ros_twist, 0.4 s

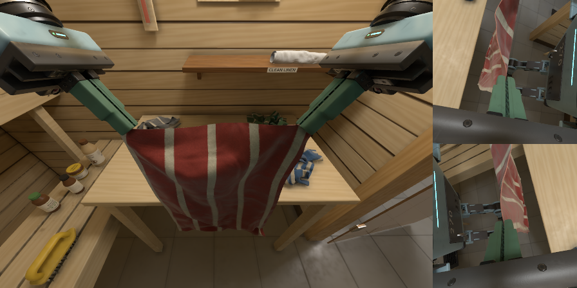R 389 -134 1148, -19 55 -81, 97 1 -23, 2. L 389 131 1147, -19 -56 -81, -97 0 23, 2. Base. Head 0 42. Camera 216 0 1263, 74 0 -67, 0 -100 0

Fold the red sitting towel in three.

right_twist: {linear: {x: 0.030, y: 0.005, z: -0.109}, angular: {x: 0.00, y: 0.05, z: 0.00}}
right_gripper: {position: 0.000}
left_twist: {linear: {x: 0.030, y: 0.004, z: -0.110}, angular: {x: 0.00, y: 0.07, z: 0.00}}
left_gripper: {position: 0.000}
cmd_vel: {linear: {x: 0.000, y: 0.000}, angular: {z: 0.000}}
head: {pan: 0.00, tilt: 0.00}
